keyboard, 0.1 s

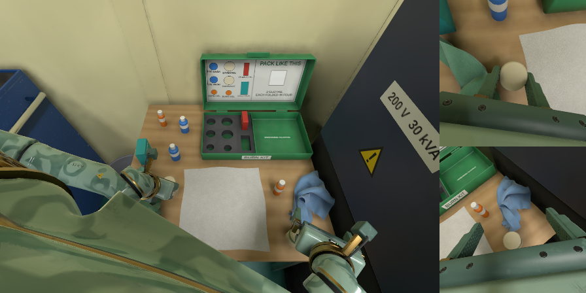R 247 504 128, 36 67 65, 87 0 -49, 110. L -168 601 280, 16 88 44, 94 1 -35, 43. Base. Head 29 54. Camera 662, 0 81 58, 100 0 0

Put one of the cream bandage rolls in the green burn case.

L> x4
